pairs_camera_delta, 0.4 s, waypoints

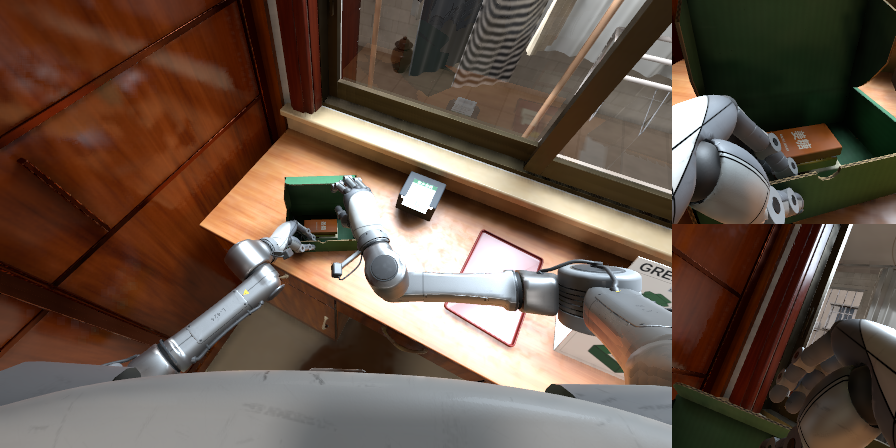R 6 -58 710, -36 -25 90, -2 -96 -27, 32, tips 15 26 134, 25 74 136, 6 74 136, -11 74 132. L -73 60 871, 59 38 71, 3 87 -49, 0, tips 18 -44 133, 25 -57 135, 6 -56 135, -11 -56 131. Base. Head 2 58. Camera 816, 0 -53 -85

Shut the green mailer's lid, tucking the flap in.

R: position x=-2 y=-1 z=-1 rotation rx=-1.8 ry=-0.2 rz=-0.4 grip=+18 thumb thumb_x=-1 thumb_y=-8 thumb_z=+0 index index_x=+0 index_y=+9 index_z=-1 middle middle_x=+0 middle_y=+9 middle_z=-1 ring ring_x=+0 ring_y=+10 ring_z=+0 | L: position x=-1 y=+7 z=+9 rotation rx=-0.7 ry=-0.5 rz=+0.1 thumb thumb_x=+6 thumb_y=-41 thumb_z=-25 index index_x=-5 index_y=+22 index_z=-12 middle middle_x=-1 middle_y=+14 middle_z=-7 ring ring_x=+0 ring_y=+7 ring_z=-3 | base forward=+0 left=+0 turn_left=+0.0
